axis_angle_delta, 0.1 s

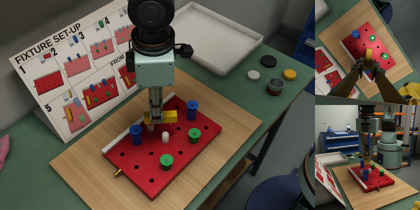R 493 405 166, 0 -1 -100, -73 68 -1, 21. Camera 129 766 823, 45 -45 -77, -72 -69 -1

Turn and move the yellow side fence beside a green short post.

position: -1.2 3.1 0.1; rotation: 0.10 0.00 -0.99 9.6; gripper: 0.0
